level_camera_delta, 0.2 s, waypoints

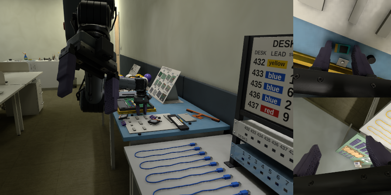R -102 101 381, 8 74 -67, 61 49 62, 94. L -31 476 1415, 1 100 1, -89 1 -46, 42. Base. Camera 490, 0 25 97, 100 -1 0

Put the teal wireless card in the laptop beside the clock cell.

R500500500 L500500500500500500483 B500500500
